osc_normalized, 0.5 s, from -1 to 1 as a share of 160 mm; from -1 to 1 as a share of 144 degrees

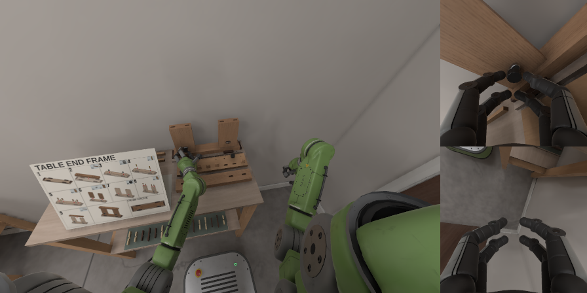R 400 -421 914, 14 -10 -99, 96 25 11, 20, tips 19 -18 147, 18 18 146, -18 18 147, -18 -18 147. L 628 95 933, 95 21 -24, -7 -59 -80, 28, tips 18 23 146, 18 -22 146, -18 -11 143, -18 9 143. Base. Camera 109 -15 1550, 65 -11 -75, -17 -98 0

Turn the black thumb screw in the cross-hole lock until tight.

[0.000, 0.000, 0.000, 0.000, 0.000, 0.000, 0.69, 0.000, 0.000, 0.000, 0.000, 0.000, 0.000, 0.000, 0.000, 0.000, 0.000, 0.000, 0.000, -0.001, -0.082, -0.041, -0.364, -0.004, 0.029, 0.54, 0.000, 0.000, 0.000, 0.000, -0.009, 0.001, 0.000, -0.059, 0.014, 0.000, 0.065, 0.019, 0.000, 0.000, 0.000]
